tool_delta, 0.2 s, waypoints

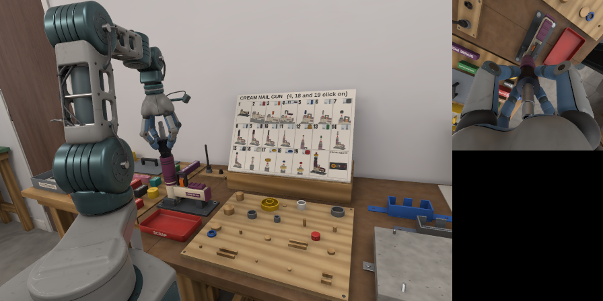R -232 226 836, 0 100 0, -69 0 -73, 44, tips 0 -31 157, 32 0 157, 0 32 157, -31 0 157. Base. Camera 446, -3 31 95, 99 11 0

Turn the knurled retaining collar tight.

R500500499500500495493t500503500i496500500m500497500r501500500
